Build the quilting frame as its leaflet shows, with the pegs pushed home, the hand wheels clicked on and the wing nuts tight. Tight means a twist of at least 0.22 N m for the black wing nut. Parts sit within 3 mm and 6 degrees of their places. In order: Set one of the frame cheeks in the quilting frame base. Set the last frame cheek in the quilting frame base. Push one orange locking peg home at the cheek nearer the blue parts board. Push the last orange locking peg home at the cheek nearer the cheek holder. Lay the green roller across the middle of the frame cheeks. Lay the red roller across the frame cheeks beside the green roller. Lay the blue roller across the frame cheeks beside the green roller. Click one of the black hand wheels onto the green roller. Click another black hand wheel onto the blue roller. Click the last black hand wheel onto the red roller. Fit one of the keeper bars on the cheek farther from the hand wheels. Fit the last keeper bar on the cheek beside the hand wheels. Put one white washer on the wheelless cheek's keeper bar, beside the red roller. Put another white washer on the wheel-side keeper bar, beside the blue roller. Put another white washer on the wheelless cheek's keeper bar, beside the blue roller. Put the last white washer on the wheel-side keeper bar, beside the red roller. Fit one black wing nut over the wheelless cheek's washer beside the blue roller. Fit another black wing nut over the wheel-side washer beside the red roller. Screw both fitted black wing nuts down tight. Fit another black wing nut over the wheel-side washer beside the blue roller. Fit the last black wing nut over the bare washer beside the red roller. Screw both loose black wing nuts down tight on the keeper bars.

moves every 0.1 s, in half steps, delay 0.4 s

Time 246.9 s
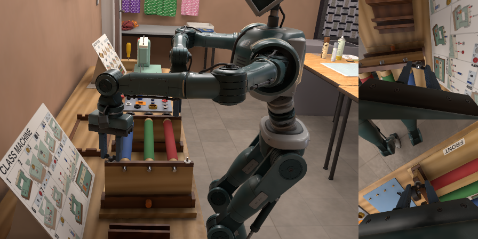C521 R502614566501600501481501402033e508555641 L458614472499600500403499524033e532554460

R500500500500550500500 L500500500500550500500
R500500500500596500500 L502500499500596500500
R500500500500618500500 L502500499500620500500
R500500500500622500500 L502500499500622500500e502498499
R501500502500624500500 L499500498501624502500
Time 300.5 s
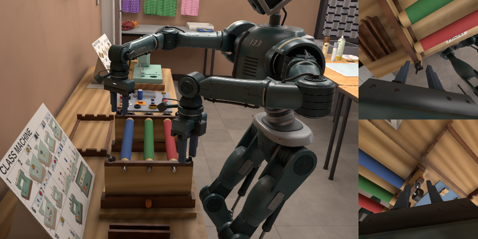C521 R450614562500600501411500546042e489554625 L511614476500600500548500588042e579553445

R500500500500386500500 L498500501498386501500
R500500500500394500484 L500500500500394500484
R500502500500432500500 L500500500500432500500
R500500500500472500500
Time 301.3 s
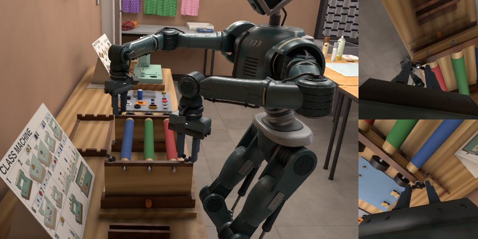C521 R449614562500600501453501412034e489555625 L511613476500600501414499550033e579554445

R500500500500620500500 L500500500500620500500
R500500500500622500500 L500500500500622500500
R500500500500624500500 L500500500500624500500
R500500500500624500500 L500500500500624500500
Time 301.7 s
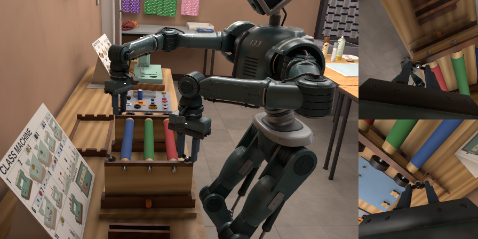C521 R449614562500600501443501418033e489555625 L511613476500600500420499561033e579554445

R500500500500624500500 L500500500501624502500e501496502
R500500500500622500500e500492500 L500500500501622502500e503494501
R498500501500624500500 L500500500500624500500
R497500499500624500500 L500500500500622500500
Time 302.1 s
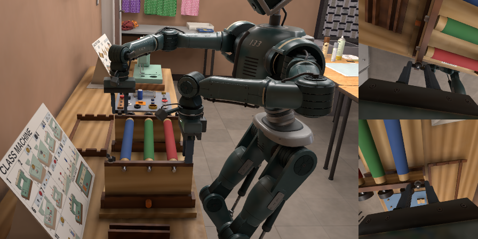C521 R450614562500600501400500492032e489555625 L511614476500600500496500600032e579554445

R497500499500626500500 L500500500500624500500
R498500501500624500500 L500500500500624500500
R498500501500624500500 L500500500501626502500e498498501
R498500501500618500500 L500500500502618499500
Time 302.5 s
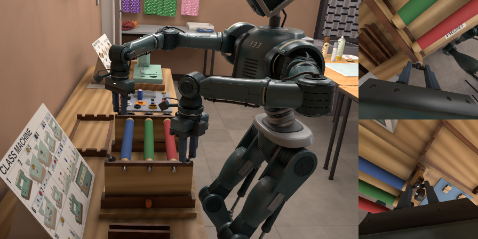C521 R450614562500600501431499572032e489554625 L511614476500600500575500566032e579553445

R498500501500576500500 L501500502502576499500
R499500503500532500500
L499500503500508500500
hold
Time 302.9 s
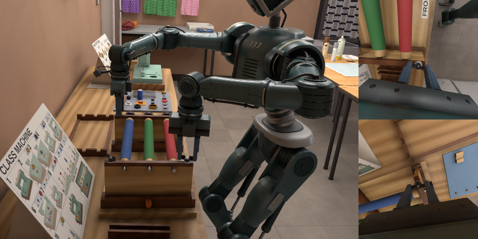C521 R450614562500600501513499599033e489553625 L511614476500600500598500482032e579554445

hold
hold
hold
R498500501500526500500 L500500500501526502500
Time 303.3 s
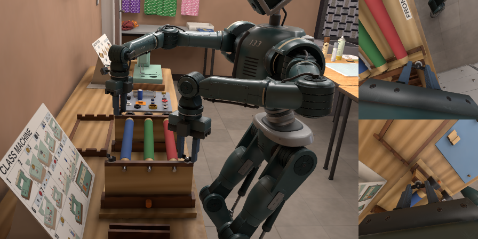C521 R450614562500600500545499589033e489553625 L511614476500600500587500452032e579554445

R498500501500548500500 L500500500501548502500
R499500503500540500500 L500500500500540500500
hold
hold
hold
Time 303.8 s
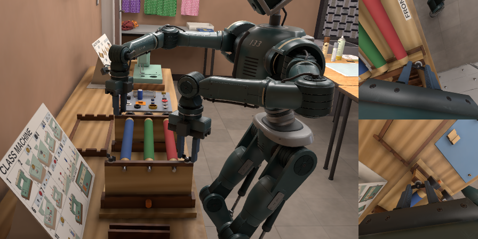C521 R450614562500600500550500587033e489553625 L511614476500600500584500446033e579554445

R498500501503502501510 L500500500500502500510
R498500501503502501509 L500500500500502500509
R502500499500502500500
R502500499 L500500500
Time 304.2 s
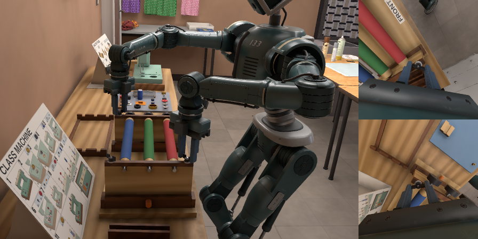C521 R450614562500600500563500577033e489553626 L511614476500600500574500433033e579554445

hold
hold
hold
hold
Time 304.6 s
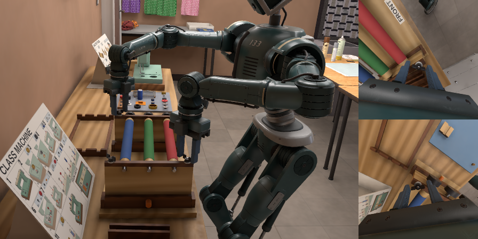C521 R450614562500600501564500577043e489552625 L511614476500600500574500433042e579554445

hold
R500484500 L500488500
R503466501 L502474499
R520444511 L508456490
R540434521 L519446478
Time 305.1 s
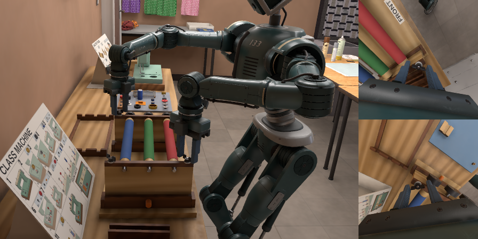C521 R450614562500600500564500576042e489553625 L511614476500600500574500432042e579554445

R559430533 L535444462
R566438534 L547452450
R554454528 L551456444
R537472518501500497500 L547460450
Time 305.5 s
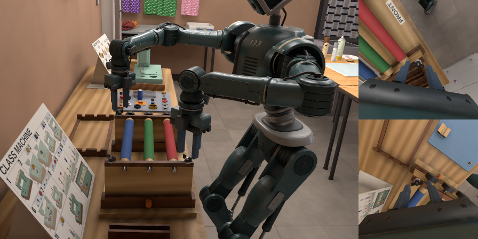C521 R451608563500600500564500577042e489549627 L512609475500600500574500432042e580553445

R518486510 L535470462
L522482477
L510492489
hold
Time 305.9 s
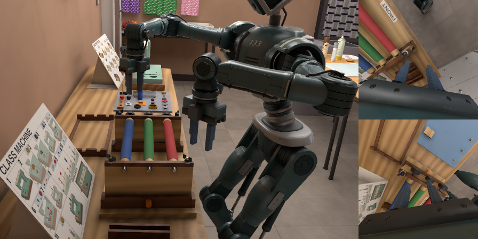C521 R463595569499600500564501577042e490542639 L521598466500600500574500432042e592552443

hold
hold
hold
hold
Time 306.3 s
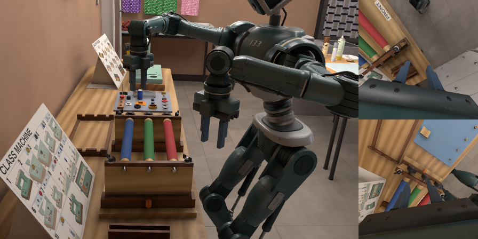C521 R465593570500600500564500577042e491541641 L526593460500600500574500432042e598552443

hold
hold
hold
hold
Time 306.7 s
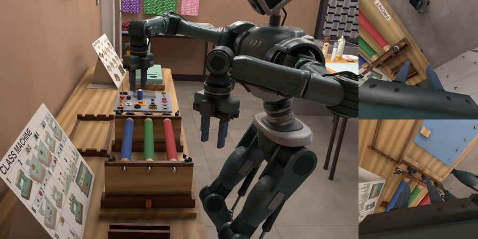C521 R465593570500600501564500577042e491541640 L526593460500600500574500432042e598552443

hold
hold
hold
hold
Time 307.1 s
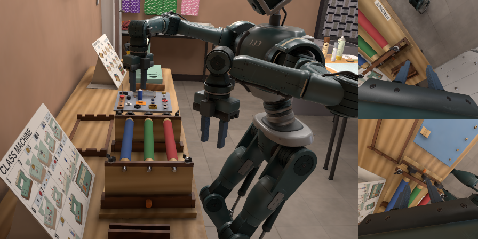C521 R465593570500600501564499577042e491541640 L526593460500600500574500432042e598552443

done
